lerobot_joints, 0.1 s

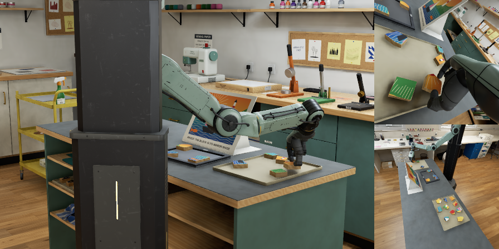R joints 64 44 54 35 -87 -72, 483 -549 34, 0 0 -100, 99 17 0, 24, tips 22 26 130, 23 84 131, 8 54 77, -13 51 69. Torso joints 652. Base. Camera -1591 -321 599, 98 9 -20, 9 -100 0
{"j1.pos": 64.2, "j2.pos": 44.1, "j3.pos": 54.3, "j4.pos": 35.4, "j5.pos": -87.1, "j6.pos": -72.0, "grip.pos": 21, "thumb_x.pos": 21.8, "thumb_y.pos": 25.6, "thumb_z.pos": 129.7, "index_x.pos": 23.0, "index_y.pos": 84.4, "index_z.pos": 130.7, "middle_x.pos": 8.1, "middle_y.pos": 53.6, "middle_z.pos": 76.9, "ring_x.pos": -13.4, "ring_y.pos": 51.1, "ring_z.pos": 68.7, "t1.pos": 651.9, "forward.pos": 0.0, "left.pos": 0.0, "turn_left.pos": 0.0}

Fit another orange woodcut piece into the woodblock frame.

{"j1.pos": 63.6, "j2.pos": 43.9, "j3.pos": 57.8, "j4.pos": 35.3, "j5.pos": -89.6, "j6.pos": -70.1, "grip.pos": 8, "thumb_x.pos": 22.0, "thumb_y.pos": 32.6, "thumb_z.pos": 127.4, "index_x.pos": 24.4, "index_y.pos": 75.5, "index_z.pos": 127.5, "middle_x.pos": 8.1, "middle_y.pos": 53.7, "middle_z.pos": 76.1, "ring_x.pos": -13.4, "ring_y.pos": 51.2, "ring_z.pos": 68.6, "t1.pos": 651.9, "forward.pos": 0.0, "left.pos": 0.0, "turn_left.pos": 0.0}
